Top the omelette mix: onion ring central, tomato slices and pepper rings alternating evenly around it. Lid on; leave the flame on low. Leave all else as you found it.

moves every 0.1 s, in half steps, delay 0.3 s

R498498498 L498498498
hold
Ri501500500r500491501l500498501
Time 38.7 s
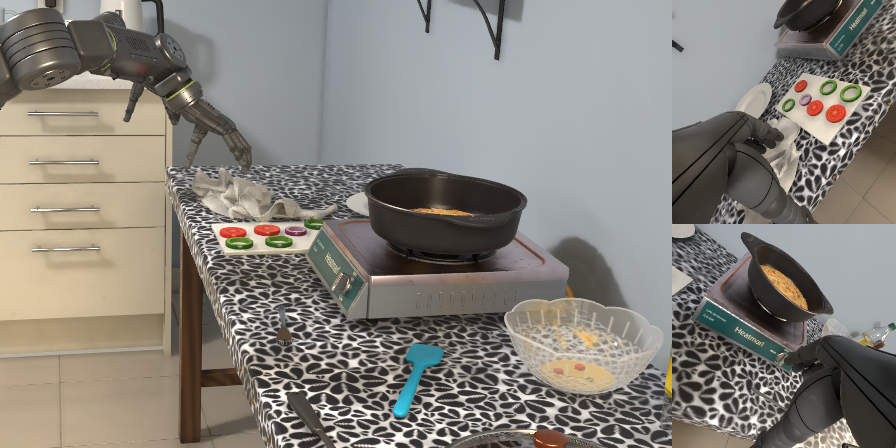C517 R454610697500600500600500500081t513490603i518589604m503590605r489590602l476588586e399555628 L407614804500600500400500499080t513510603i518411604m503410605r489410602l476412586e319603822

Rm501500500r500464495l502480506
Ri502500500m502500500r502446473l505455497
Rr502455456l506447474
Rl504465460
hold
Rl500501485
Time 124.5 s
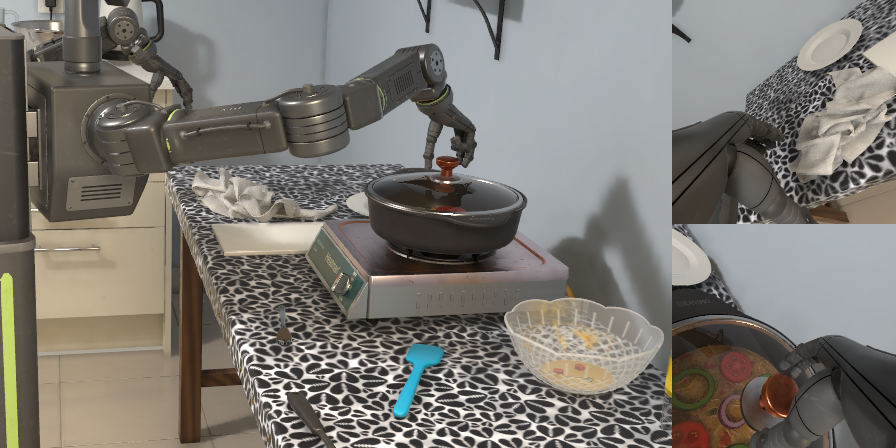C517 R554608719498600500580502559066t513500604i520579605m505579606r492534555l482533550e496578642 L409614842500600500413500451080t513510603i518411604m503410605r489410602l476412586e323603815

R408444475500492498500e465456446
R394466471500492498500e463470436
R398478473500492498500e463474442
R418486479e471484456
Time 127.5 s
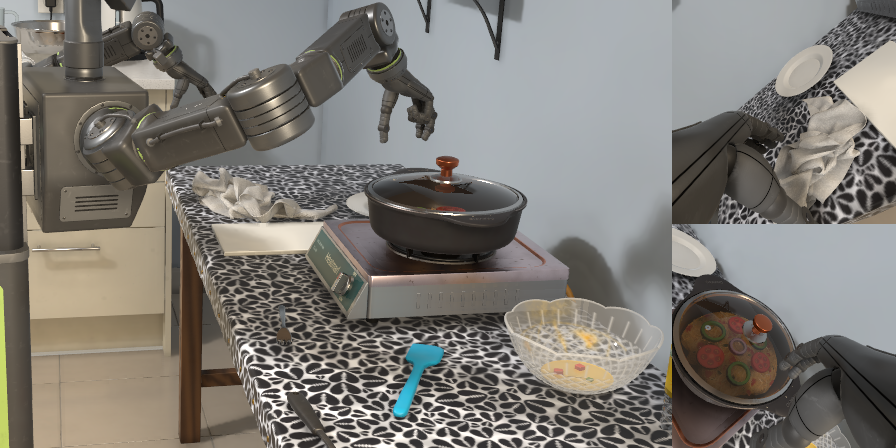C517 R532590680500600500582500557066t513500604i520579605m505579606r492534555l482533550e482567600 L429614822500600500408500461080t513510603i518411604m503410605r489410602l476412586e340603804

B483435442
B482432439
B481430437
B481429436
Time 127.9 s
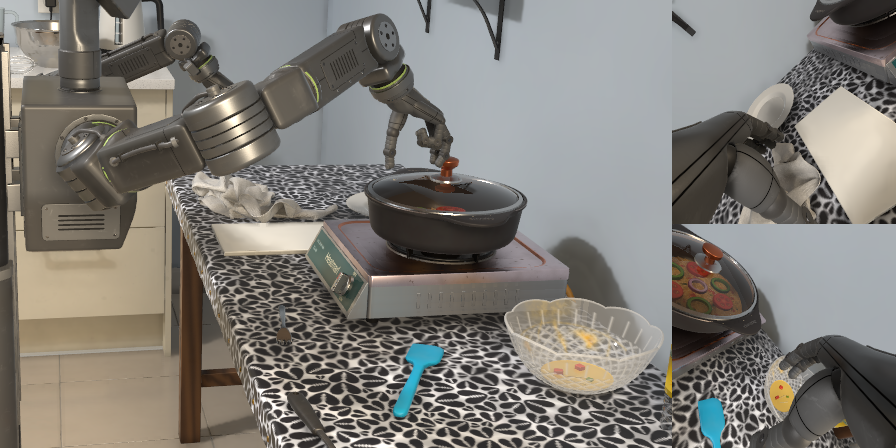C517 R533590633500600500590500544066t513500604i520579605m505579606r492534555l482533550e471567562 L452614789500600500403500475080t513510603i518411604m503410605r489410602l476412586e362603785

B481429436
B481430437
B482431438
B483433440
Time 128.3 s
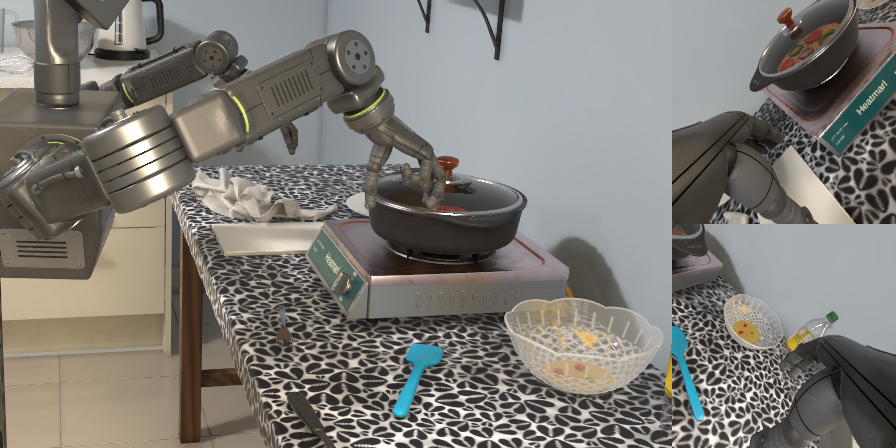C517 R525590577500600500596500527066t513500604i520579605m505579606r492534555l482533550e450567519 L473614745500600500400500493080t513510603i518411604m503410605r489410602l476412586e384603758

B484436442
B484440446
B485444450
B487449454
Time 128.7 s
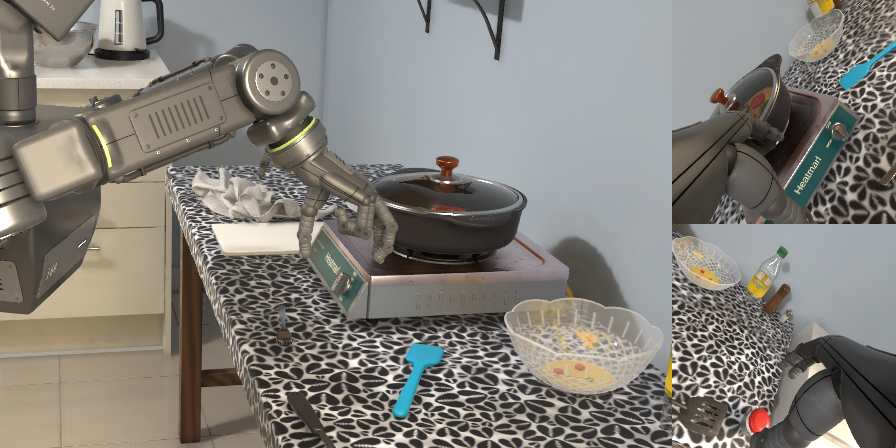C517 R506590523500600500600500509066t513500604i520579605m505579606r492534555l482533550e422567480 L486614698500600500401500512080t513510603i518411604m503410605r489410602l476412586e401603727

B489455459
B491461465
B493467471
B494474477
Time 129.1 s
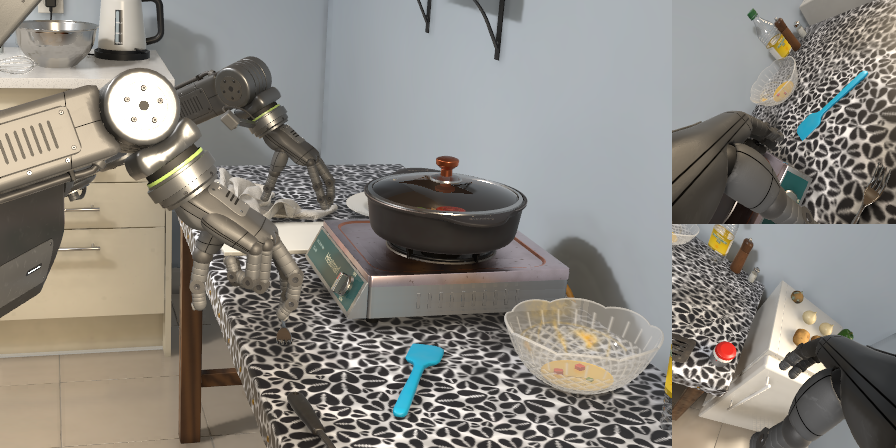C517 R485590486500600500600500495066t513500604i520579605m505579606r492534555l482533550e394567452 L490614662500600500403500525080t513510603i518411604m503410605r489410602l476412586e410603700

B496482484
B498490490
hold
hold
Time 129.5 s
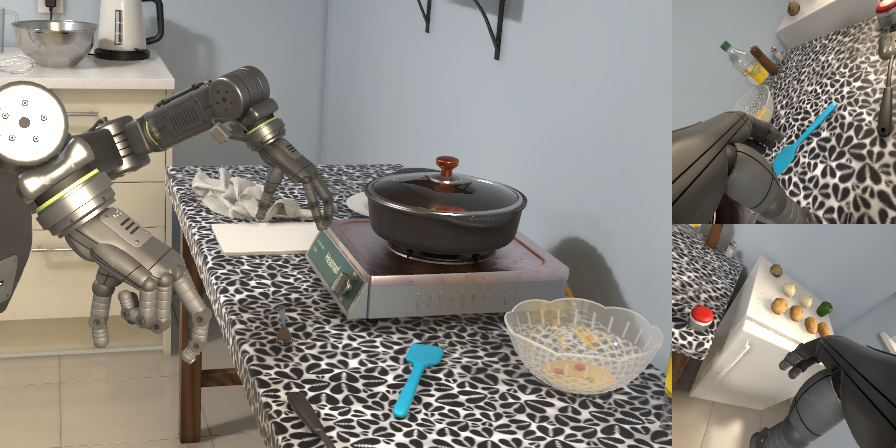C517 R468590461500600500599500485066t513500604i520579605m505579606r492534555l482533550e375567438 L490614636500600500406500535080t513510603i518411604m503410605r489410602l476412586e414603683

hold
hold
hold
hold
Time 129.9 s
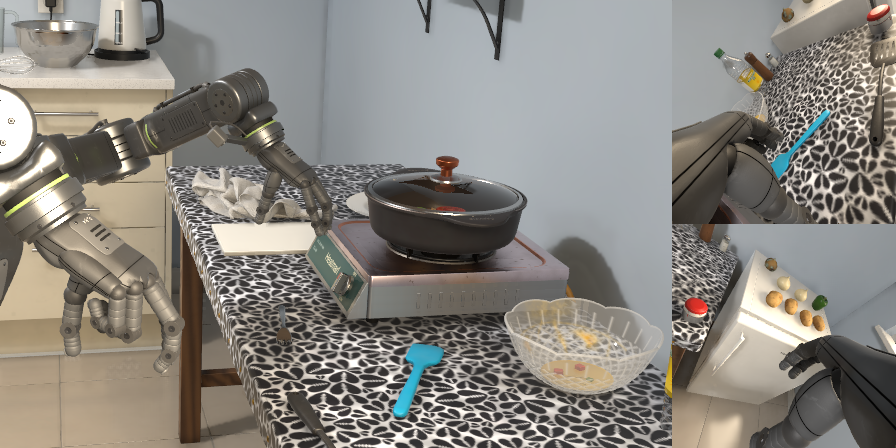C517 R463590456500600500599500483066t513500604i520579605m505579606r492534555l482533550e371567436 L490614630500600500407500537080t513510603i518411604m503410605r489410602l476412586e414603680

hold
hold
hold
Lr500503501
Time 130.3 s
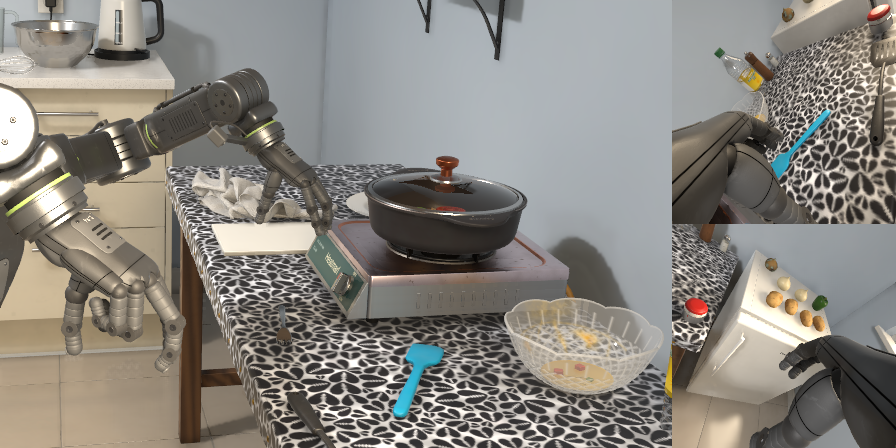C517 R463590456500600500599500483066t513500604i520579605m505579606r492534555l482533550e371567436 L489614630500600500407500537080t513510603i518411604m503410605r489410602l476412586e414603680

Li501500500m501500500r500520500l501510505
Li502500500r501549484l504536503
Lm502500500r502552463l506554484
Lr502535457l505544462
hold
Ll501503479
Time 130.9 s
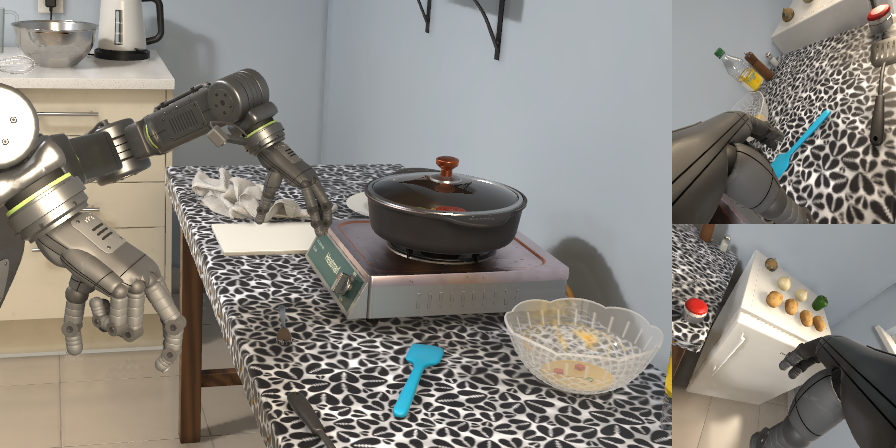C517 R463590456500600500599500483066t513500604i520579605m505579606r492534555l482533550e371567436 L489614630500600500407500537080t513510603i519411604m504410605r490444597l479434592e414603680

Ll500499493
L498502506502502498500t500497501i500507501m500504500r500500496l500499496
L496510522508508492500t500491501i500512501m500509500
L495518540514516486500t500489501i500514501m500512500e468534500
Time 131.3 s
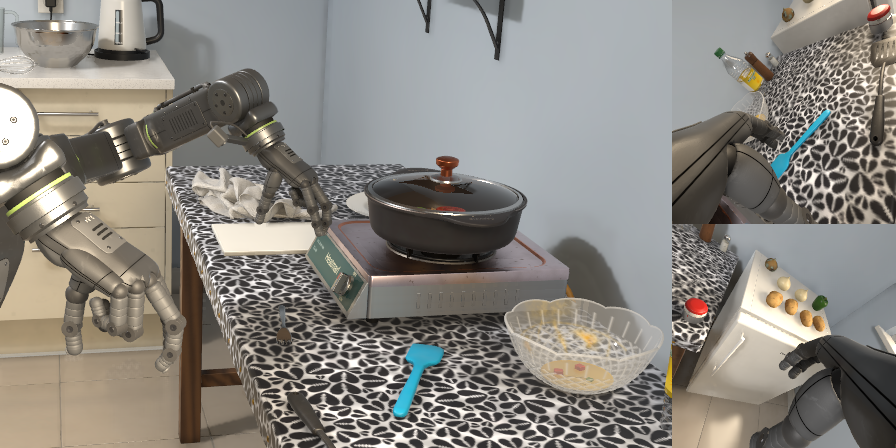C517 R463590456500600500599500483066t513500604i520579605m505579606r492534555l482533550e371567436 L489614630500600500407500537080t513511603i520411604m505410605r492467559l482468554e414603680

L493528556520522480500t500489500i500512500m500512500
L493534566524526476500t500489500i500511500m500512500
L493536572526528476500t500488500i500505500m500512500
L491536574526528476500t500493500i500504500m500505500
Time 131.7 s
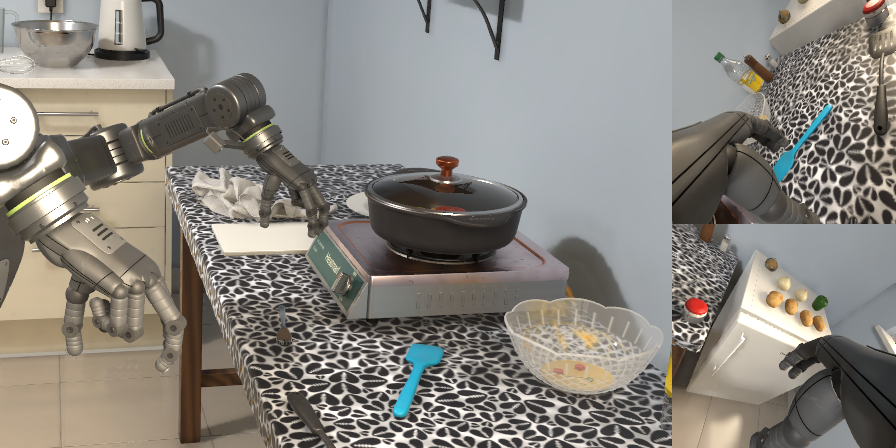C517 R463590456500600500599500483066t513500604i520579605m505579606r492534555l482533550e371567436 L489616635505600505410503543066t513501605i520424606m505420605r492467556l482467550e411605680

L491538576526528474500t500495500i500503500m500505500
L491538576528528474500t500499500i500501500m500501500e444558479
L493538576528528474500t500487498i500506499m500507498r500499499l500500499
L493540574528528476500t500498500i500501500m500502500r500499500l500501500
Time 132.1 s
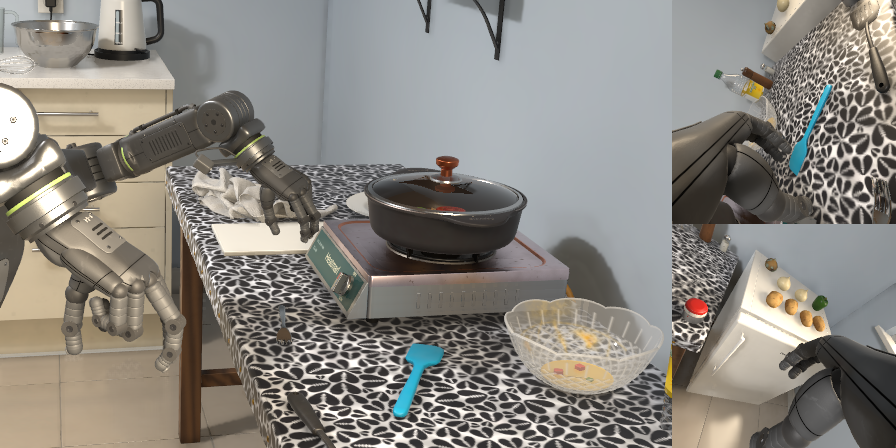C517 R463590456500600500599500483066t513500604i520579605m505579606r492534555l482533550e371567436 L489623648522596517419508558046t513490605i520432606m505432605r492467556l482467550e401613679

L493540574526528476500t501488498i500507499m500506499r500500499l500500499e462550474
L495540572526528474500t500504501i500498500m500498501r500500501l500500501e476560468
L501542566526528474500e486558468
L509546560528528474500e492544474
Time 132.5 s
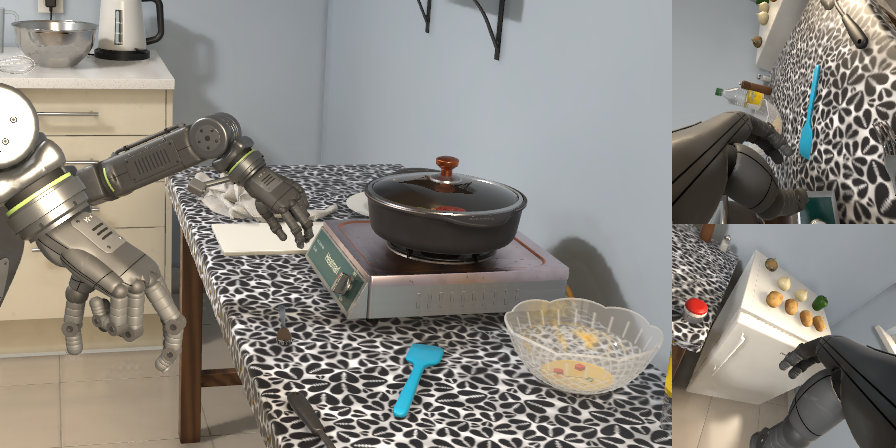C517 R463590456500600500599500483066t513500604i520579605m505579606r492534555l482533550e372566436 L489630662541587526432510573035t513484604i520436605m505436605r492466555l482467550e391623675

L515550552528530474500
L521552546528528474500
L529554540528528476500r500500499
L532554532526526476500
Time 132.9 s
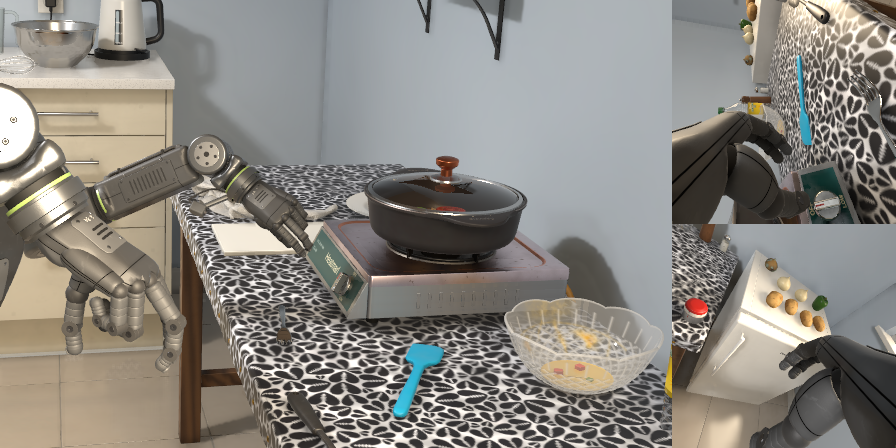C517 R463590456500600500599500483066t513500604i520579605m505579606r492534555l482533550e372566436 L491637674559575530447508585039t513486605i520434605m505435605r492466556l482467550e387632670

L530546522522522480500
L522534514516516486500
L512518506510508492500
hold
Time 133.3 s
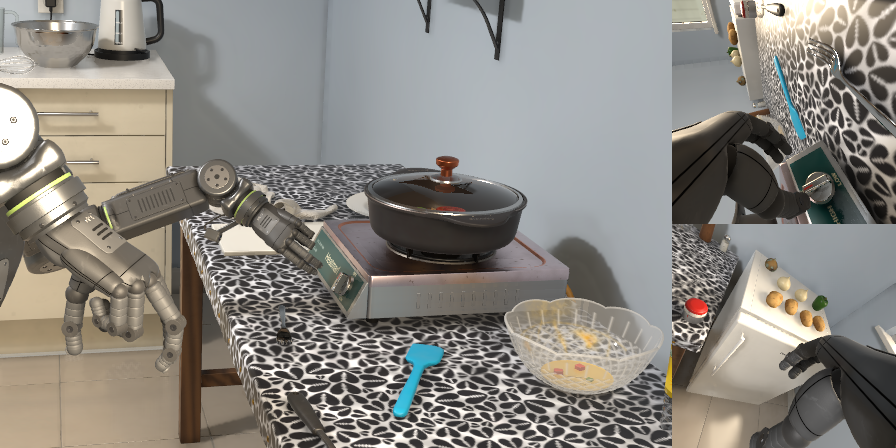C517 R463590456500600500599500483066t513500604i520579605m505579606r492534555l482533550e372567436 L496647680575560529464501593040t513487605i520434605m505434605r492466555l482467550e390638667

hold
hold
hold
hold
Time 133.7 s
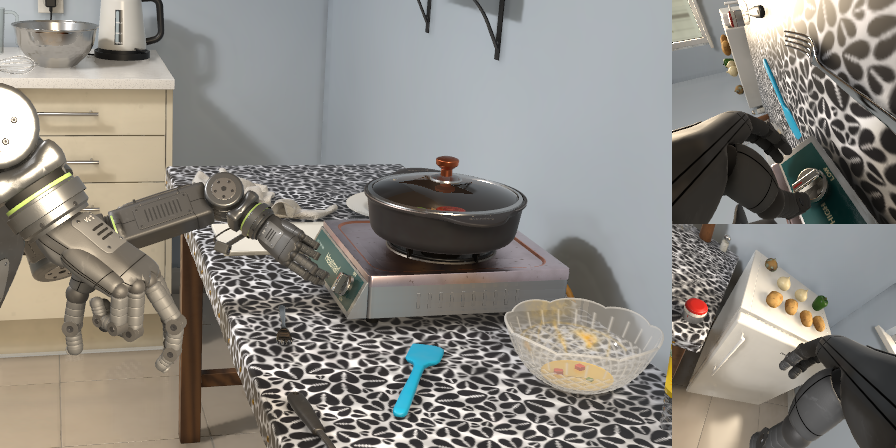C517 R463590456500600500599500483066t513500604i520579605m505579606r492534555l482533550e372567436 L499650681579554528468497595040t513487605i520434605m505434605r492466555l482467550e392640666

L496496500
hold
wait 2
L524512504500502500500t500498500i500501500m500501500
L546524505t500494500i500505500m500505500
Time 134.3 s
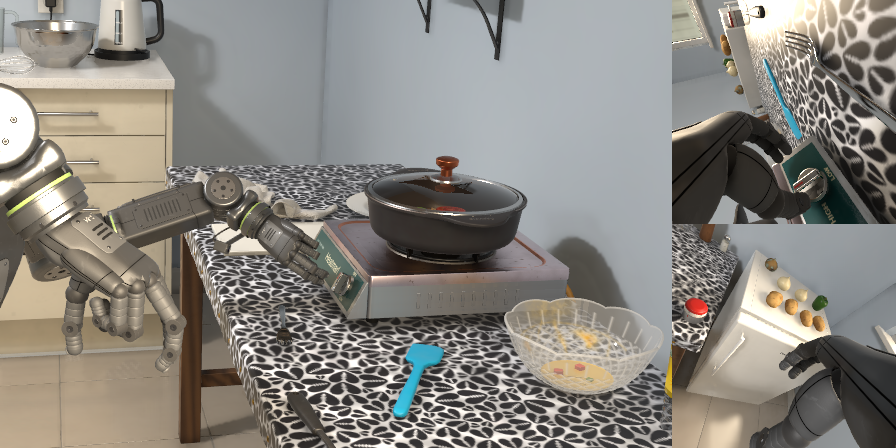C517 R463590456500600500599500483066t513500604i520579605m505579606r492534555l482533550e372567436 L499650681579554528468497595040t513487605i520434605m505434605r492466555l482467550e392640666

L552526507
L538520508t500495500m500505500
L522510506t500495500i500504500m500505500
Lt500495500i500504500m500505500
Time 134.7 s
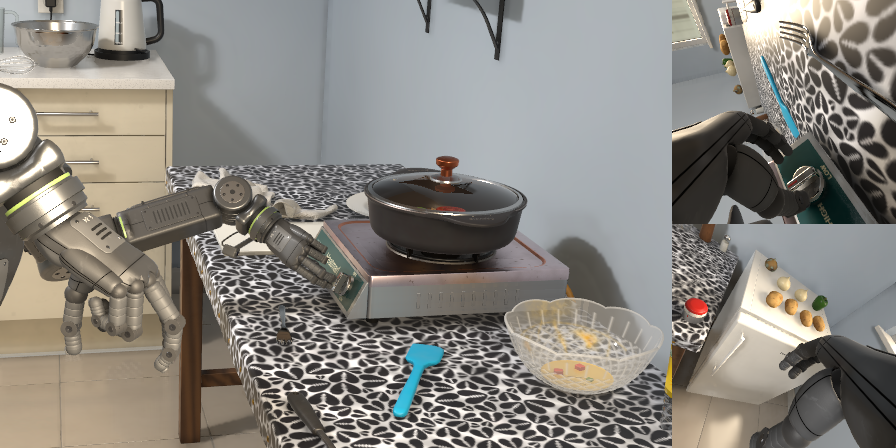C517 R463590456500600500599500483066t513500604i520579605m505579606r492534555l482533550e372567436 L504653682579554527469497595034t513484605i520437605m505437605r492466555l482467550e396640666

L502500500t500495500i500504500m500505500
Lt500495500i500504500m500505500
L500498500t500495500i500504501m500500499
Lt500495500i500504501m500499500
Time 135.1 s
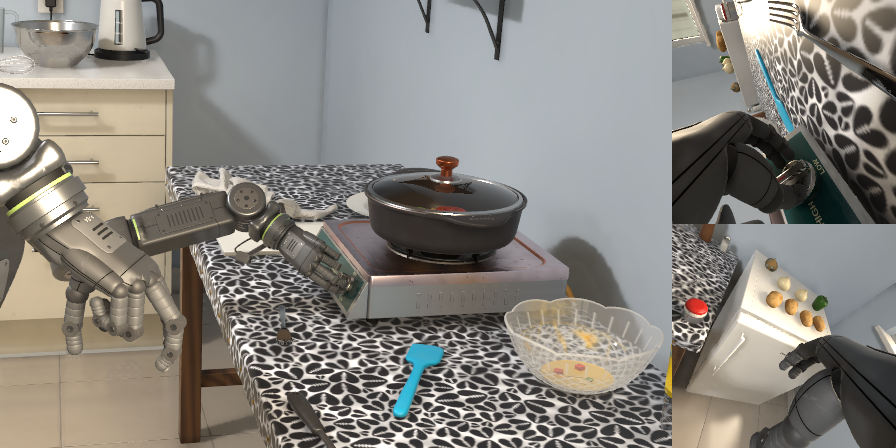C517 R463590456500600500599500483066t513500604i520579605m505579606r492534555l482533550e372567436 L508655683579554527469497595025t513479605i520441605m505442605r492466555l482467550e401640667

Lt500494500i500505500
L498498500496500498500t500500499i500507499
L498498500488494496500t500497499i500503499m500501500
L500500500476488494500t501482493i499510497m500508497r500500499l501500498
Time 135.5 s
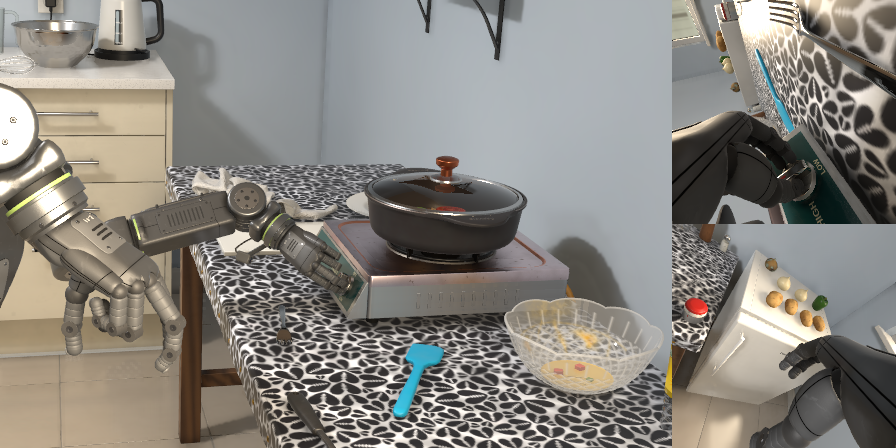C517 R463590456500600500599500483066t513500604i520579605m505579606r492534555l482533550e372567436 L508655683579554527469497595017t513474605i520445606m505443605r492466555l482467550e401640667

L498498502462480490500t501483494r500500498
L498498502450474487500t501485495i498508497m500506497
L500498502446470485500t502484494i498508497m499507497r500500498l500500498e492536468
L500498498444470487500t503485494i499504498r500500498
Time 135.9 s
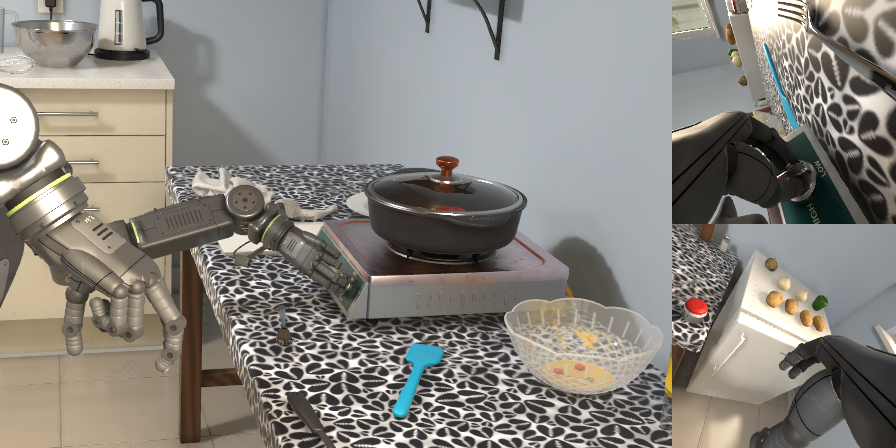C517 R463590456500600500599500483066t513500604i520579605m505579606r492534555l482533550e372567436 L508655683579555526465507594014t512472605i520448606m506443605r492466555l482467550e401641666

L498498498444470485500t504484494i499505498m499504499l500500498
L498498498442470485500t505483494r500499498
L500498500442470485500t507482493m499506498
L500496500442470485500t509480493m499508498l500499499
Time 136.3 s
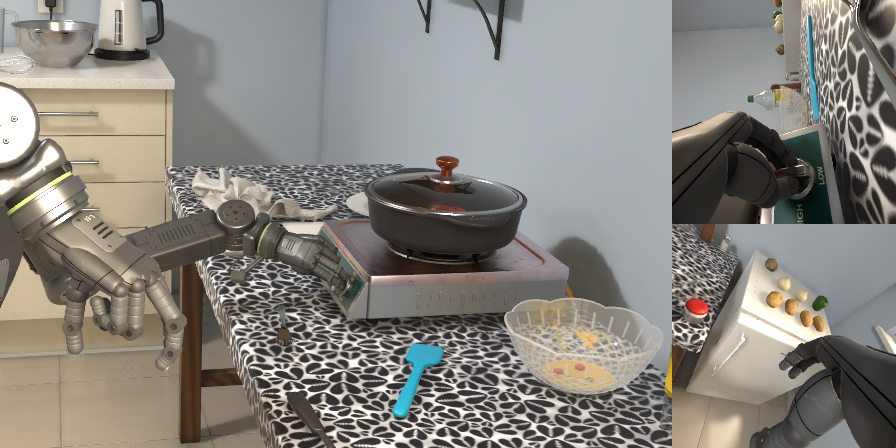C517 R463590456500600500599500483066t513500604i520579605m505579606r492534555l482533550e372567436 L508655683580557521452539578007t509470604i519453604m505447603r492466552l482467547e399647660

L500498500442470485500t510479492m499509497
L500498500442470485500t511478491i500504499
L500498500442470485500t511477490m499510496r500500499
L500498500442470485500t511476489i499505498m499511496e494524462
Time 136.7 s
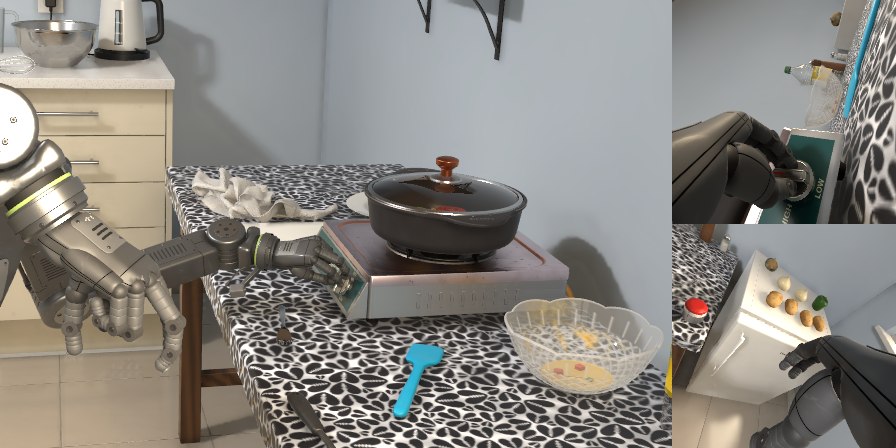C517 R463590456500600500599500483066t513500604i520579605m505579606r492534555l482533550e372567436 L508655683581557516445563554007t507470603i519455603m505446603r492465551l482467546e398654653

L500500500442470483500t512475489i499505498l500500499
L500500500442470483500t512474487i499506497m499512495
L500500500442470483500t513473487
L500500500442470485500t513472486i499507497m499513494r500499499e476500498
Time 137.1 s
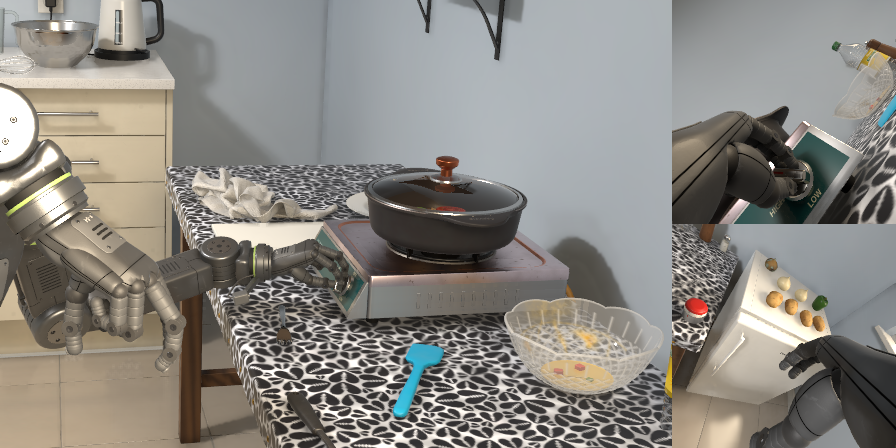C517 R463590456500600500599500483066t513500604i520579605m505579606r492534555l482533550e372566436 L508655683584554511445583514006t507470604i519455603m506446604r492465550l482466546e398659645

L500498500442470485500t513471485m499514494
L500496498444470483500
L500498496444470483500t514469483i498508496
L498500498444468485500t515467482i498507497m498515493l500500499
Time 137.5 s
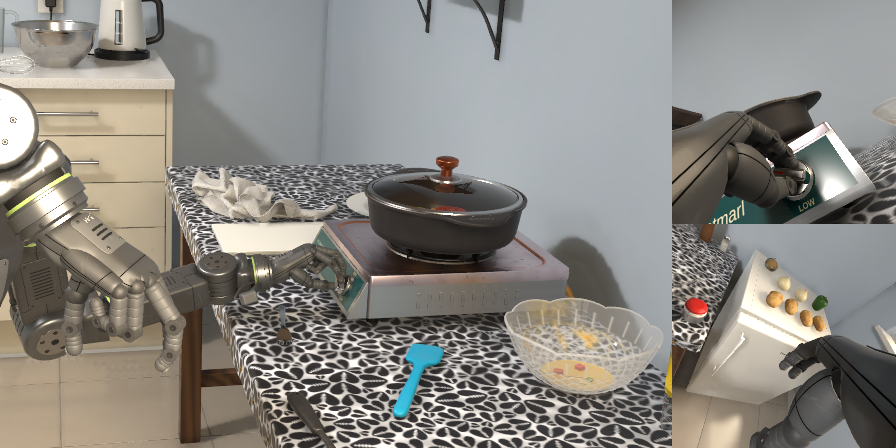C517 R463590456500600500599500483066t513500604i520579605m505579606r492534555l482533550e372566436 L508655683587549509454585474006t508469603i520455603m506446603r492465549l482466545e396662640

L498500496444466489500t516466481r500500499
L500500496444468489500t516466480i498508496m498516492
L500500498442468487500t517466479i498509495m498517491
L500500498442468487500t517465478i498510495m498518491l501499499
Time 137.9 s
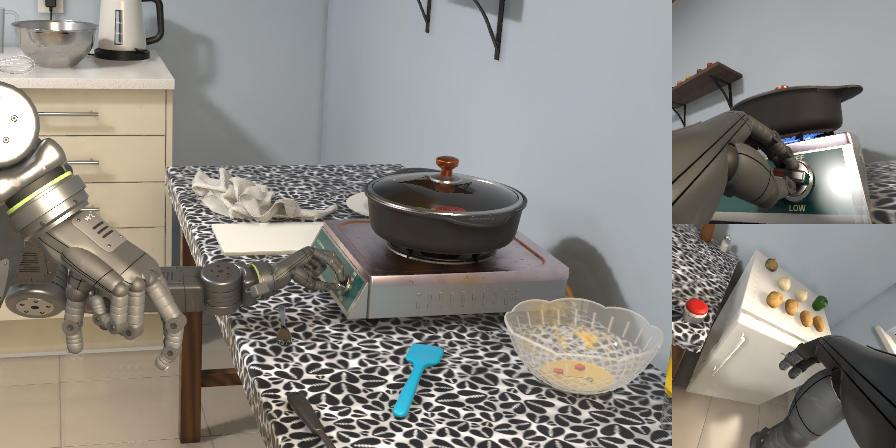C517 R463590456500600500599500483066t513500604i520579605m505579606r492534555l482533550e372567436 L508655683590543510471574439005t507469603i519456603m506446604r492464549l482466544e388652655

L500500498442468487500
L500500496442470489500t515464477i498514494r500500499
L500500496442470487500t512463476i498516492m505514493
L500498496442470487500t511463475i498518491m505513493
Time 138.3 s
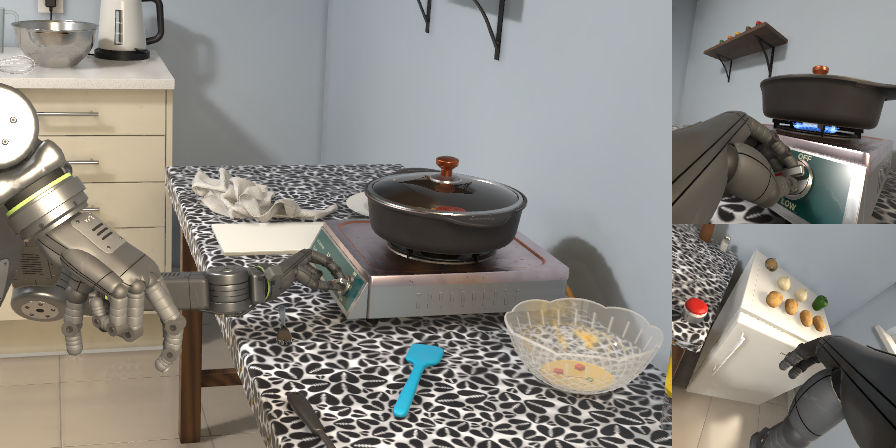C517 R463590456500600500599500483066t513500604i520579605m505579606r492534555l482533550e372567436 L508655683590541513490550414006t510469604i518453604m501448603r492464548l482465544e391653654

L500498496442470487500
L502494496442470487500t510463475m499516491r499499499
L502494496442470487500
L500496498444470487500t512464476m499519490e561526449
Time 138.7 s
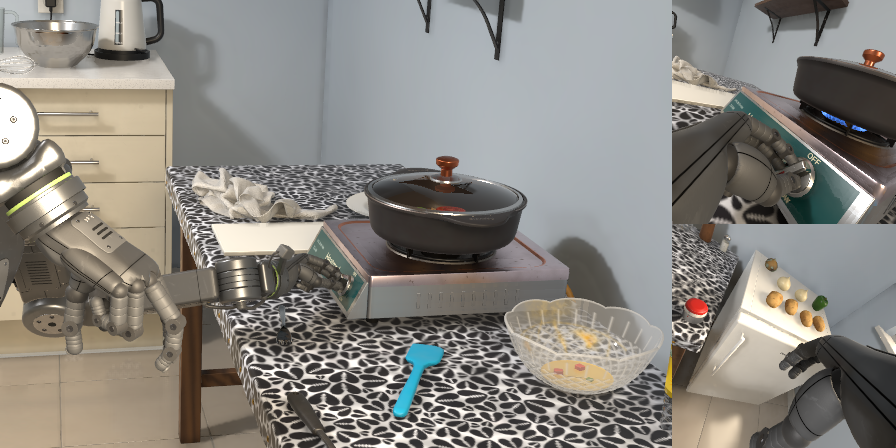C517 R463590456500600500599500483066t513500604i520579605m505579606r492534555l482533550e372567436 L508655683591539516511517402005t513468604i521453604m506448603r492464548l482465543e396657649

L500496498450474489500e567532427
L500498498458480491500e569532417
L500496498474488494500
hold
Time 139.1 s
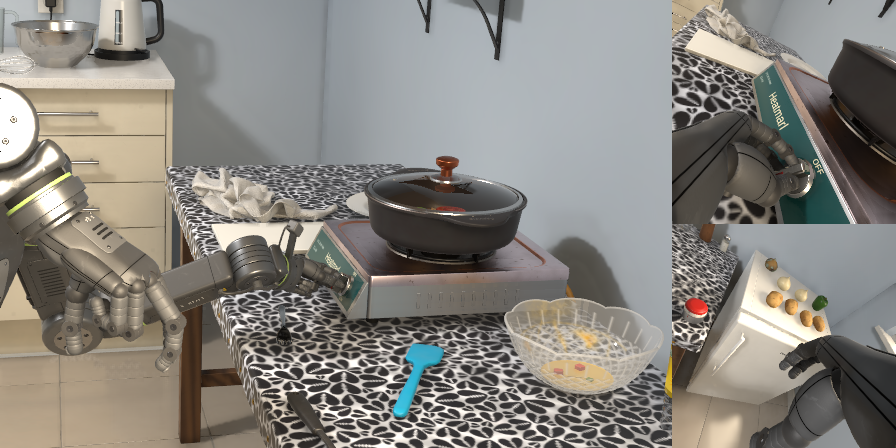C517 R463590456500600500599500483066t513500604i520579605m505579606r492534555l482533550e372567436 L508655683590538520529482406006t511468603i521453604m503446604r491464547l482465543e405661643

L500498498
Lm498521488
hold
Lt511471485i496512495m498516492
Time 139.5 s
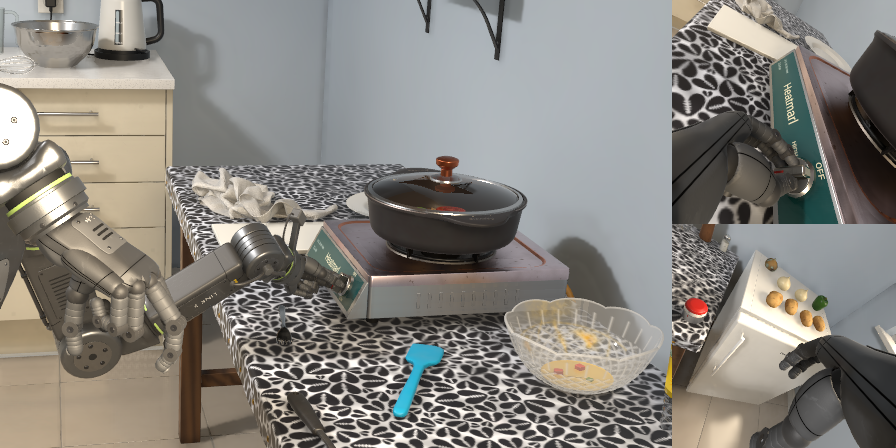C517 R463590456500600500599500483066t513500604i520579605m505579606r492534555l482533550e371567436 L508655683590539521535468412005t510468603i521454604m506445604r491464547l482465543e413665632

L500496498t504490496i498504498m498505498e508502488
L498496498t500501500i501500500m499499501e512504480
L494496496t501501500i501499500m500499500e510506474
L488492494t501502500i501499500m500498500e508508474
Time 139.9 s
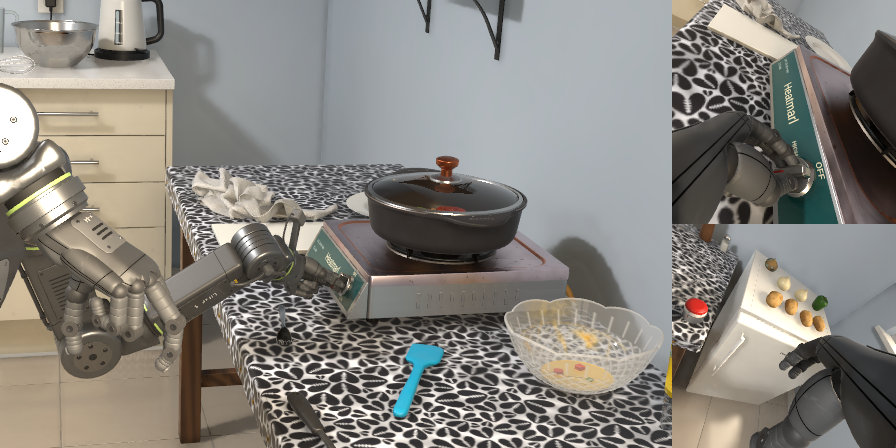C517 R463590456500600500599500483066t513500604i520579605m505579606r492534555l482533550e371567436 L508655683590539521534468412006t510468603i520453604m507445604r491464547l482465543e413665632

L478486492t501502500i500498500m500498500e504510468
L466482490502500500500t501508500i500495500m500495500r500501501l500501501e496512464
L448486487512506502500t501514501i500487500m499488500r500500503l500501503e456512481
L432492483526514506500t502517501i500483501m499485501r500501504e412510499
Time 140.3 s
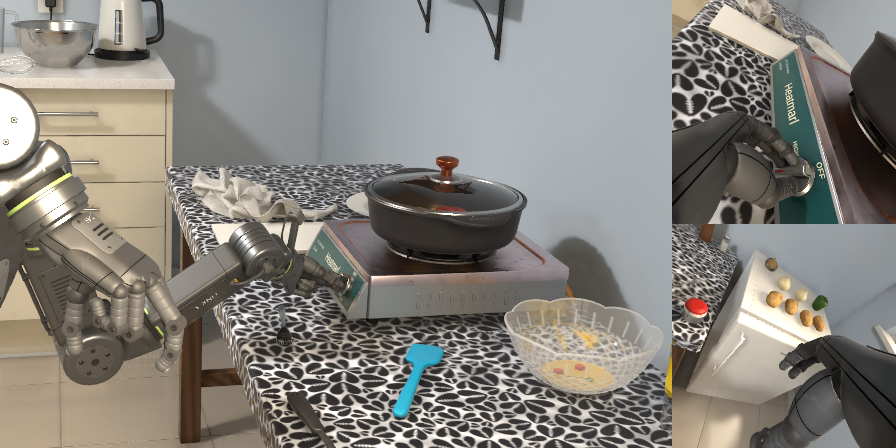C517 R463590456500600500599500483066t513500604i520579605m505579606r492534555l482533550e371566436 L507654683590539520534467412011t510470603i521451605m506442605r491464547l482465543e414666628

L422498481536518508500i499487501m499490501r501503504l500501505e378502516
L420498479538520510500m500497500r500502504e360488534
L420500479538520510500m500503500r500501504e353468548
L426500481536520508500i499499500m500504500l501501502e359454552
